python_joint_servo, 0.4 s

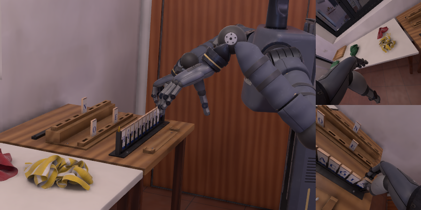R joints 73 93 -97 135 -146 60 -100, 403 -387 96, 2 -1 -100, 94 -33 2, 3, tips 15 36 124, 24 54 125, 6 55 126, -10 43 56, -22 41 51. L joints -13 69 50 127 78 -97 20, 380 438 293, 0 0 -100, -100 0 0, 96, tips 15 12 123, 21 -106 124, 4 -106 125, -13 -107 122, -28 -104 102. Torso joints 649. Base. Camera 515 1777 654, -5 -97 -25, -100 3 6
right.servo_j([1.275, 1.627, -1.694, 2.349, -2.554, 1.042, -1.748])
right.gripper.move(0.003)
right.move_thumb(0.015, 0.036, 0.124)
right.move_index(0.024, 0.054, 0.125)
right.move_middle(0.006, 0.055, 0.126)
right.move_ring(-0.010, 0.043, 0.056)
right.move_little(-0.022, 0.041, 0.051)
left.servo_j([-0.227, 1.198, 0.879, 2.213, 1.365, -1.689, 0.342])
left.gripper.move(0.096)
left.move_thumb(0.015, 0.012, 0.123)
left.move_index(0.021, -0.106, 0.124)
left.move_middle(0.004, -0.106, 0.125)
left.move_ring(-0.013, -0.107, 0.122)
left.move_little(-0.028, -0.104, 0.102)
torso.move(0.649)
base.move(0.000, 0.000, 0.000)

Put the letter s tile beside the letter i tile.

right.servo_j([1.232, 1.601, -1.727, 2.323, -2.634, 1.010, -1.688])
right.gripper.move(0.010)
right.move_thumb(0.015, 0.032, 0.124)
right.move_index(0.024, 0.058, 0.125)
right.move_middle(0.007, 0.058, 0.126)
right.move_ring(-0.010, 0.044, 0.055)
right.move_little(-0.021, 0.040, 0.052)
